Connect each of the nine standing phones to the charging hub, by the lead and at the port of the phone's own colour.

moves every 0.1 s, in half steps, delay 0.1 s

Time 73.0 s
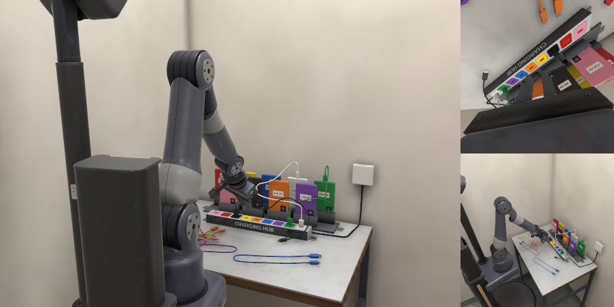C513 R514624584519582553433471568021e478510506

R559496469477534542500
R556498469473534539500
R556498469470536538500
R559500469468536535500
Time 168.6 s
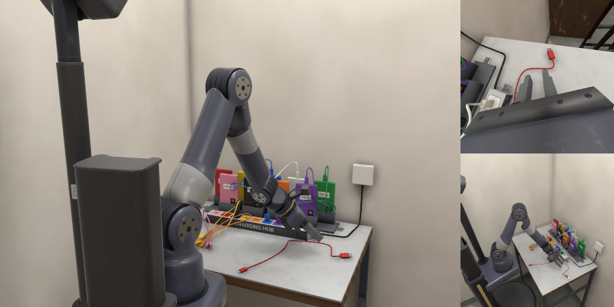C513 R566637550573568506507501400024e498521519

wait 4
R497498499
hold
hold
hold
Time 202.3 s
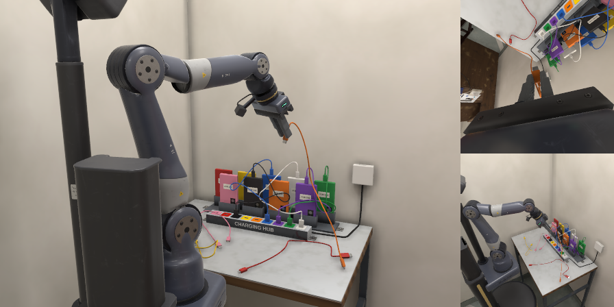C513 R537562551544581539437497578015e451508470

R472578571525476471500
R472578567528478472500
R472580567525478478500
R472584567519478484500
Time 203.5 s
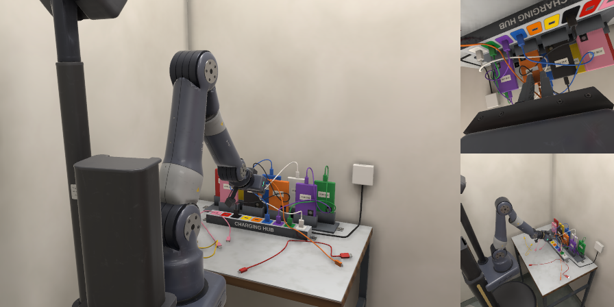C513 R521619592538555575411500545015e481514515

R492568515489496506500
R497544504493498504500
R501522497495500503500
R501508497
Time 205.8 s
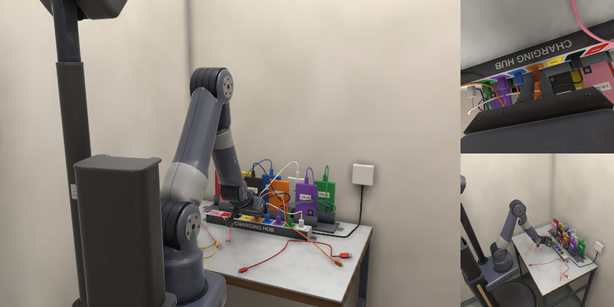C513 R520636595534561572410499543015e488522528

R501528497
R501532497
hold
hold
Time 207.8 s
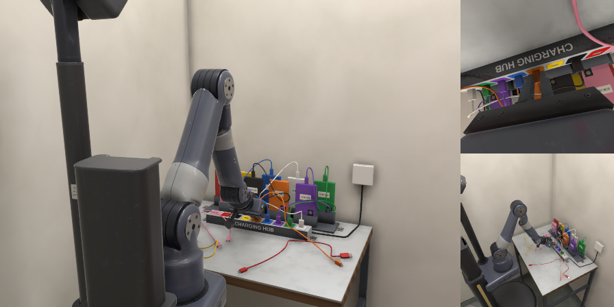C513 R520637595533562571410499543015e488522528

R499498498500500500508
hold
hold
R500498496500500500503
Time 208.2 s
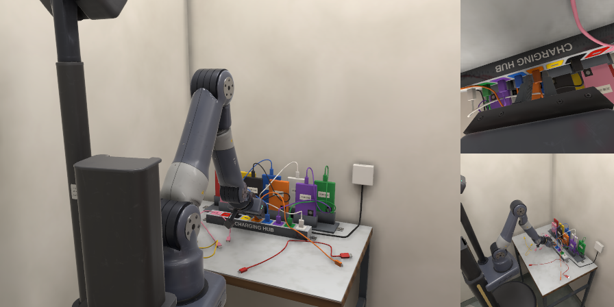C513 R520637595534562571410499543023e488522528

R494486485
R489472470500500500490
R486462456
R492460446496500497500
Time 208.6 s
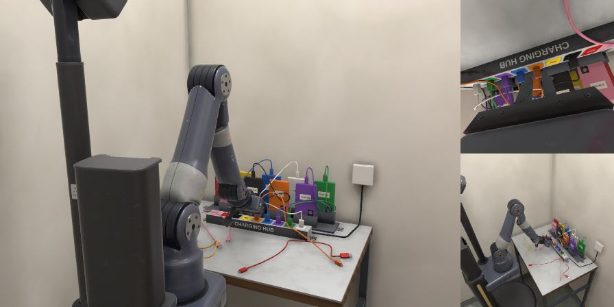C513 R518632590534562571410499543016e485517521

R512468442480496492500
R528480445466492491500
R531488459467490493500
R525496474470492495500
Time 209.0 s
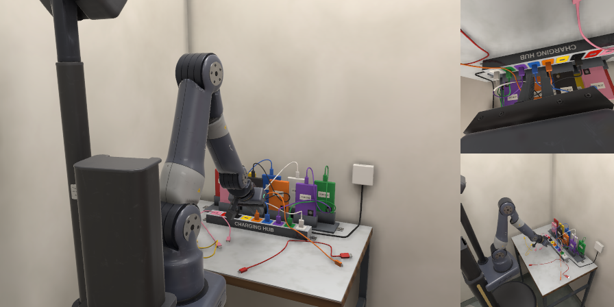C513 R522627578534572560408512538016e480511508

R528498476473494496500
R531496473471494497500
R539496466464488505500
R545496461456482511500
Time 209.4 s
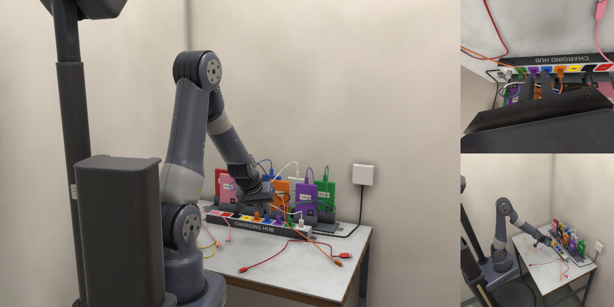C513 R529627572532584543406521528016e480511505

R547498460451478510500
R547500460446478505500
R544500463446480501500
R544500463445480499500
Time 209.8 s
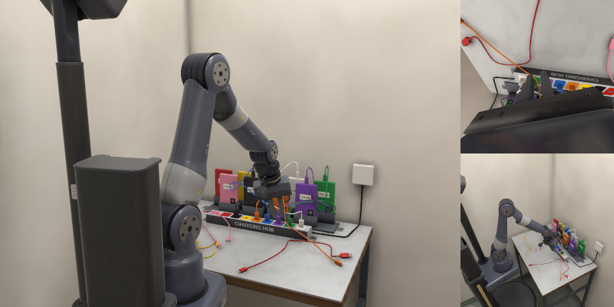C513 R539626564522597513403522504016e486513509

R542500464447480498500
R542502464447480498500
R542502464446482496500
R546502463446480496500
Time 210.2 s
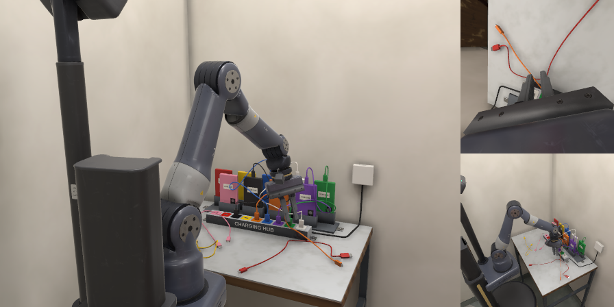C513 R548627557524594477404520481016e493519519

R548502462447480498500
R548504459447480498500
R554508456447480498500
R556512453449482497500
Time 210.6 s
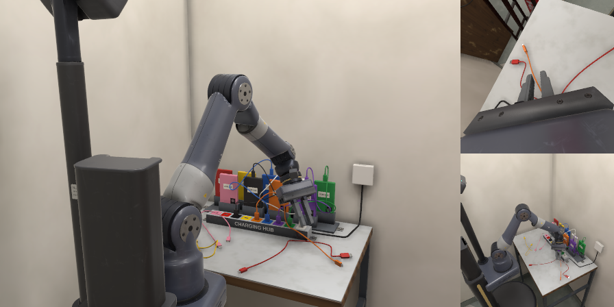C513 R560628548531578446409509460016e501528529

R556528451461486498500
R547540455474490498500
R527540470487494498500
R510530486
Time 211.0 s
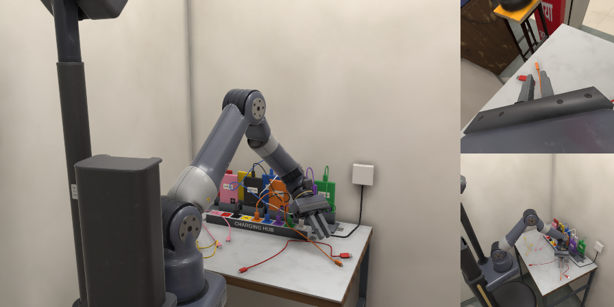C513 R570635539537564433412500452016e509537534

R501518493
R500508496
hold
hold
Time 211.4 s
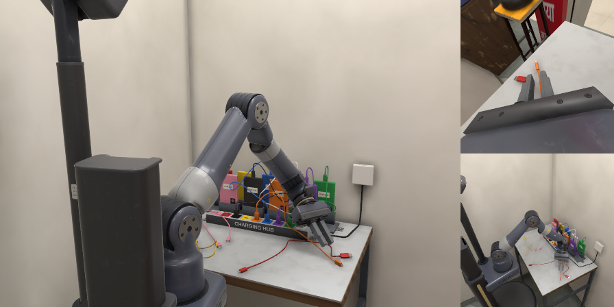C513 R570638538537564433412501452016e510538535

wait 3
R505510488
R512522476
R518530466
R519532463500498500500
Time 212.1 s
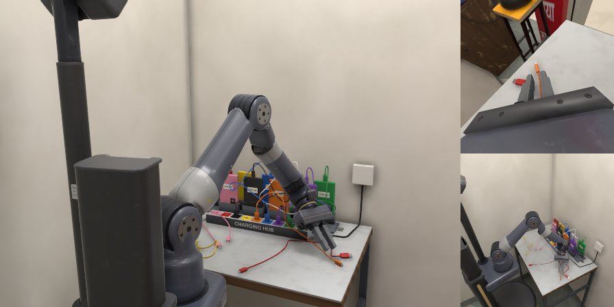C513 R572642534537564433412501452016e513540534

R516528467
R512520476
R508514485
R503506492
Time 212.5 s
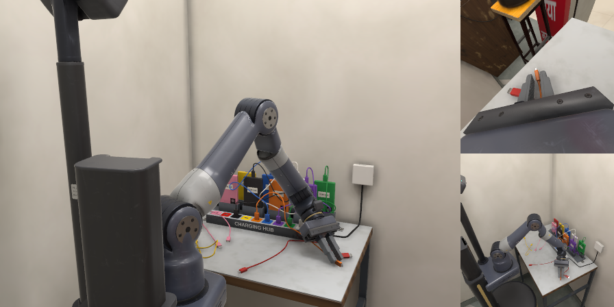C513 R576647529538564433413501451016e517542533

hold
hold
R500500500500500500484
hold
hold
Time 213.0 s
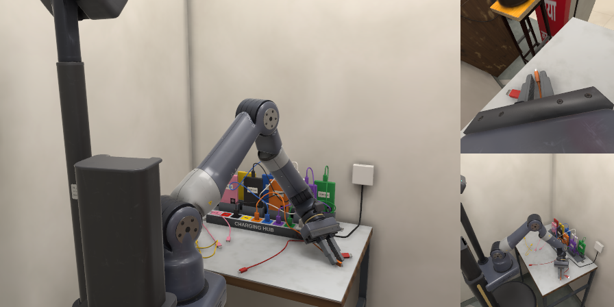C513 R576647529538564433413501451010e517543533

hold
hold
hold
R499478498
R497452499
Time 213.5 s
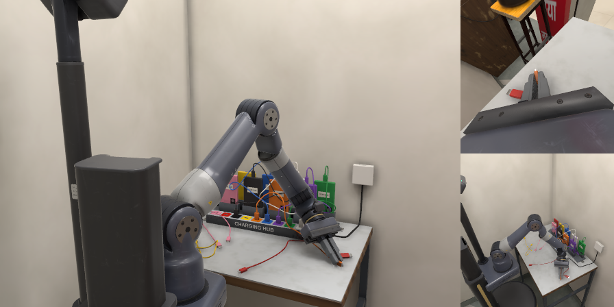C513 R576646529538564433413500451007e517542532

R494426510504500503500
R488412524505498506500
R479416547511494512500
R472432567516492519500
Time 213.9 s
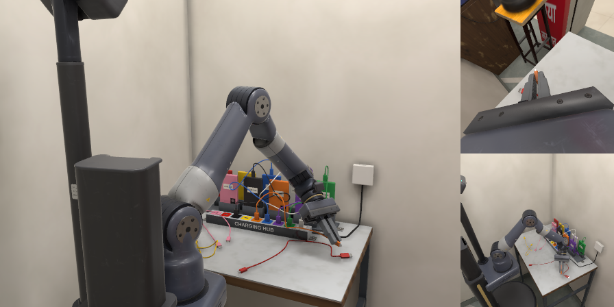C513 R573629534536569437414499449007e509531527

R462444578522490525500
R454450580527488531500
R443450573533488533500
R433448562535486536500
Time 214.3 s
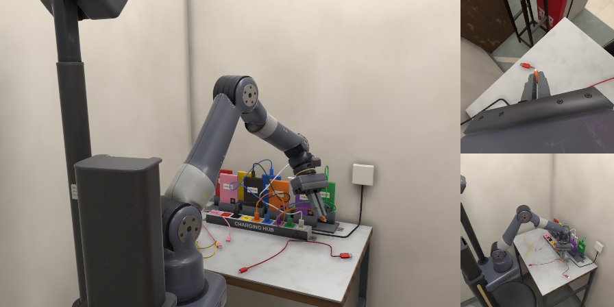C513 R563617551524586455420492441007e501524523

R424446549536486538500
R417446536536486540500
R414446529536484540500
R415448527536484540500
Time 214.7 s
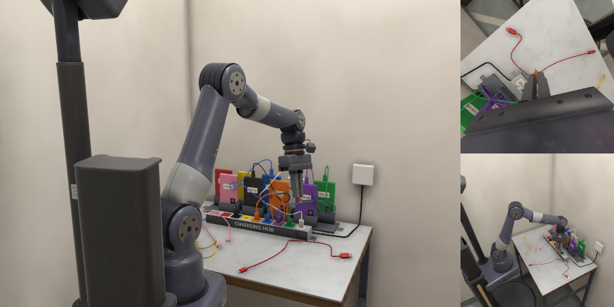C513 R545605561501598482431488428007e492516513

R424448540536486540500
R436450558537486541500
R460458579535484541500
R486470595534486539500
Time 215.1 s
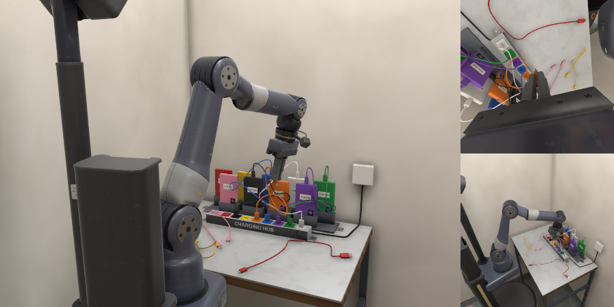C513 R531594573473596507444490418007e492515511

R512484602532488535500
R526492602531488533500
R534500600526490529500
R536508594521492523500
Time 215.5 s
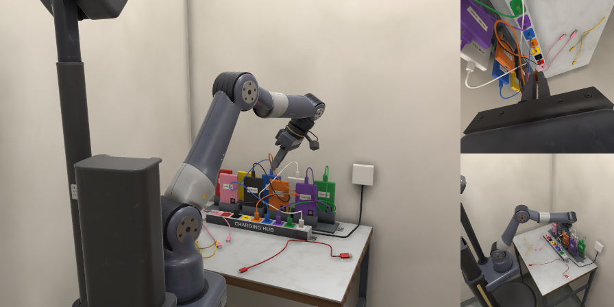C513 R536591596449583523454496411007e507528524

R530526579515496515500
R522544559508498507500
R511544530504500503500
R503534510
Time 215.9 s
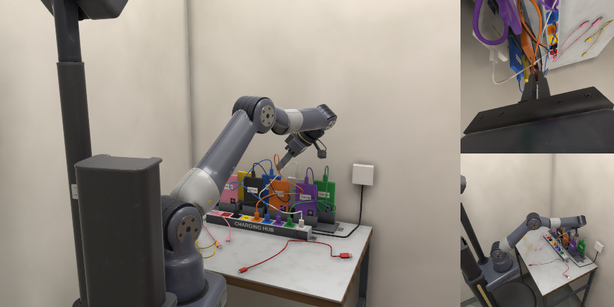C513 R541599609442577527457499409007e516542534

R500518500500502500500
R499510498
hold
hold
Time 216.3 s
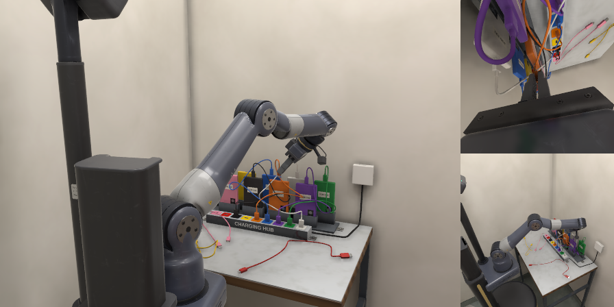C513 R541602609442577527457499410007e516543534

hold
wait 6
R496490493
R494480489
R490470480
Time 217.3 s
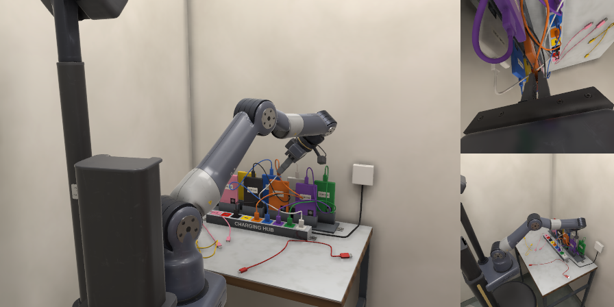C513 R540600608443577527457500410007e515541533

R488468472
R487468471
R488472472
R489480479
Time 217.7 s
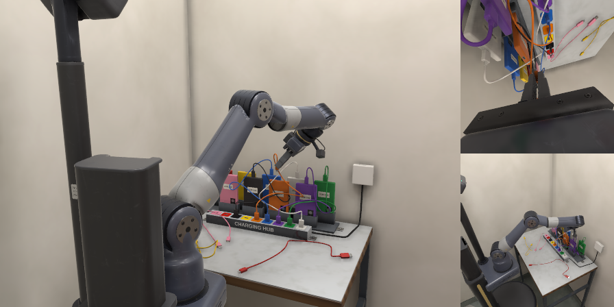C513 R538594603443577527457500410007e512535529

R494488488
hold
R498498496
hold
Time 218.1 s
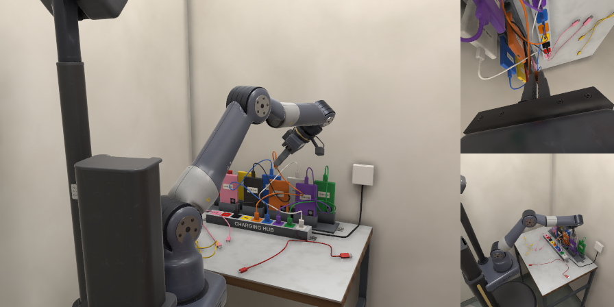C513 R537592601443577527457499410007e511533527

hold
R500512500
R500528500
R498540501
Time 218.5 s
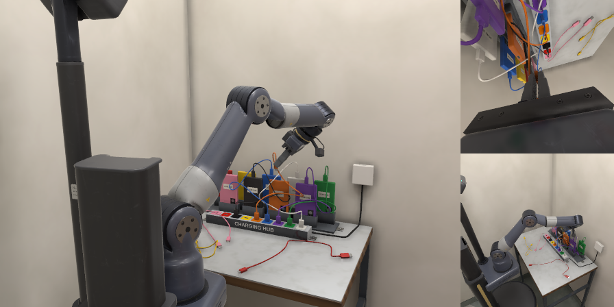C513 R537595601442577527457499410007e512534528

R499544503
R502542504
R504538507
R505522509
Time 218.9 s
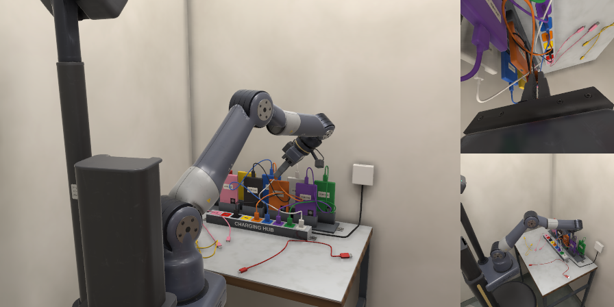C513 R538605603442577527457499410007e513537530

R505508509
R504494507
R505484509
R505484513
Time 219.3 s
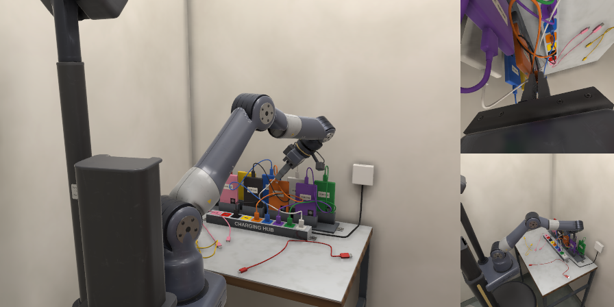C513 R539604605443577527457499410007e514539531

R506488515
R507492514
R506494512
R505496509
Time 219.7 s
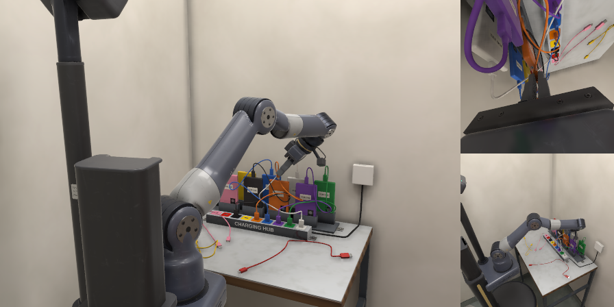C513 R540603608443577527457499410007e516542534

hold
hold
R499498498
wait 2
R500502500
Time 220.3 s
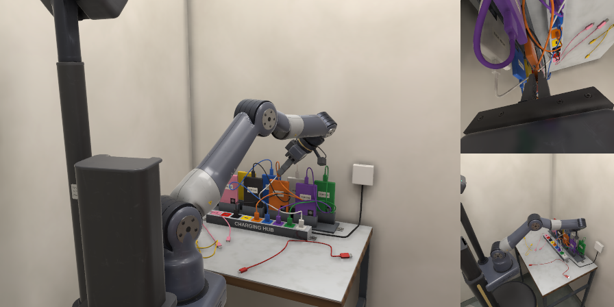C513 R541602609443577527457499410007e516543534

R502506499
R497506499498500501500
R490504503
R485502506
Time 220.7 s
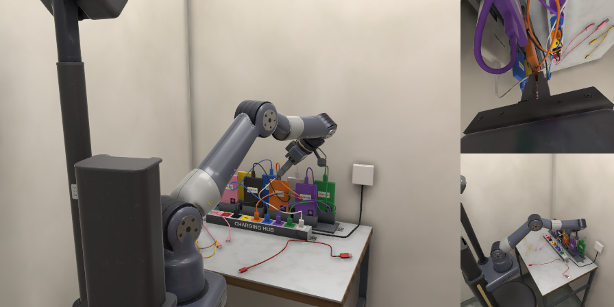C513 R540604610442577526457498410007e516544535

R481502507
R481502507
R487498505
R497496499
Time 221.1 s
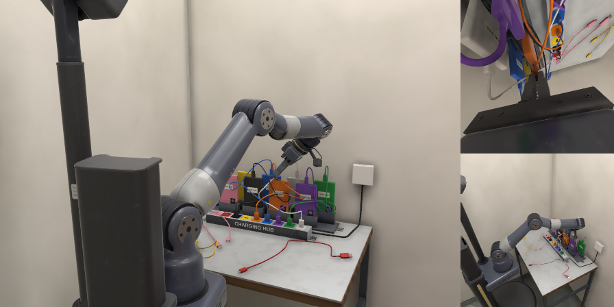C513 R537604611442577526457498410007e514543535

R507498496
R516498492
R517498489
R513498491
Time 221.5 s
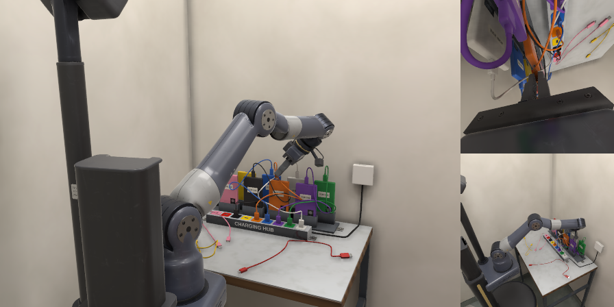C513 R540604610442577526457498410007e516544535

R506498495
hold
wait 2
R498488496
R497480495
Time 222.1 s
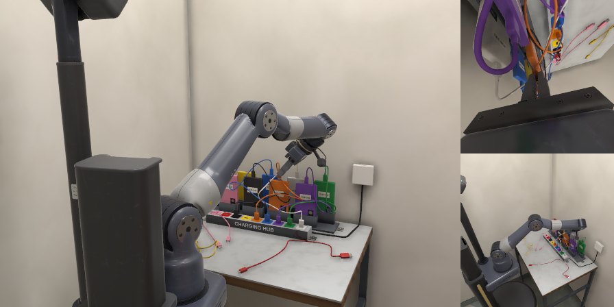C513 R541604610442577526457498410007e516544535

R495474491502506499500
R494474488500514500500
R493470481500524500500
R491470478500534500500
